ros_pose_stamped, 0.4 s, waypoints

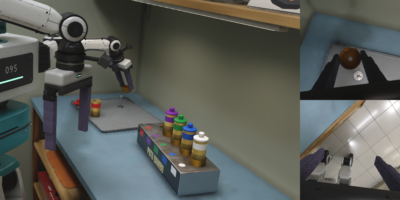R 424 -121 261, 0 0 -100, 0 -100 0, 128. L 104 902 104, 14 46 -88, 96 -29 0, 53. Base. Camera 911 -870 637, -34 89 -29, 92 38 9
right_pose: {position: {x: 0.4238, y: -0.1208, z: 0.2612}, orientation: {x: -1.000, y: 0.000, z: 0.000, w: 0.000}}
right_gripper: {position: 0.1280}
left_pose: {position: {x: 0.1036, y: 0.9023, z: 0.1039}, orientation: {x: -0.778, y: -0.578, z: -0.198, w: 0.147}}
left_gripper: {position: 0.0529}
base: {forward: 0.0000, left: 0.0000, turn_left: 0.000}

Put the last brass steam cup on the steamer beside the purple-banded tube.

right_pose: {position: {x: 0.4237, y: -0.1209, z: 0.2604}, orientation: {x: -1.000, y: 0.000, z: 0.000, w: 0.000}}
left_pose: {position: {x: 0.2038, y: 0.7925, z: 0.1249}, orientation: {x: -0.873, y: -0.421, z: -0.222, w: 0.107}}
left_gripper: {position: 0.0428}
